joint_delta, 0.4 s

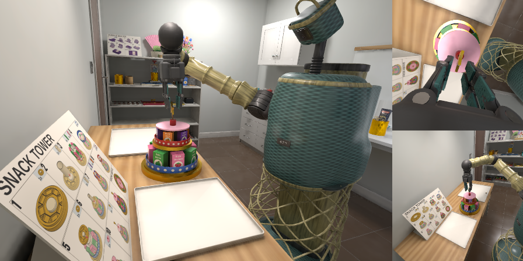R joints 129 54 73 114 -60 -96 -14, 604 -231 268, -5 2 -100, -95 30 5, 30. Torso joints 465. Camera 1007 442 400, -58 -76 -29, -80 60 5

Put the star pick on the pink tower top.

R528521520489494459482524
